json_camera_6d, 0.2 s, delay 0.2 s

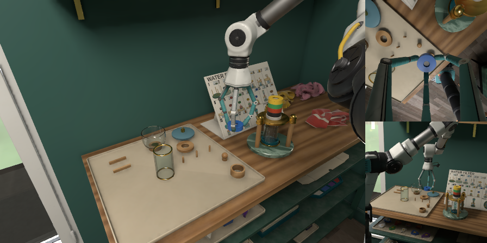R 182 10 787, 5 88 47, 65 33 -69, 49, tips 0 -29 199, 27 16 199, -27 16 199. Base. Camera 575, -6 -88 -47
{"arm": {"position": [0.182, 0.010, 0.787], "rotation": [0.759, -0.338, 0.557, 0.650, 0.327, -0.686], "gripper": 0.049, "thumb": [0.000, -0.029, 0.199], "index": [0.027, 0.016, 0.199], "middle": [-0.027, 0.016, 0.199]}, "base": [0.000, 0.000, 0.000]}

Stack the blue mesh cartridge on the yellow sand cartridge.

{"arm": {"position": [0.266, -0.067, 0.814], "rotation": [0.758, -0.343, 0.555, 0.650, 0.324, -0.687], "gripper": 0.034, "thumb": [0.000, -0.018, 0.197], "index": [0.014, 0.008, 0.196], "middle": [-0.013, 0.007, 0.196]}, "base": [0.000, 0.000, 0.000]}
